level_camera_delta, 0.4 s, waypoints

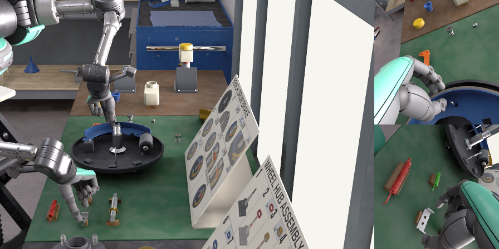R -246 758 1237, 26 96 -4, 9 2 100, 34, tips 15 13 124, 15 81 125, 6 44 74, -10 40 66, -22 39 60. L -222 707 1669, 21 98 0, 27 -6 -96, 13, tips 15 -33 124, 24 -61 125, 7 -61 125, -10 -41 63, -22 -39 57. Base. Camera 800, 1 39 92, 100 -2 0

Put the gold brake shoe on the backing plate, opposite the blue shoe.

R500500500500500500501t500499500i500500500m500500500r500500500l500500500 L500478500500500500499t500500500i500500500m500500500r500501503l501500502 B500500500
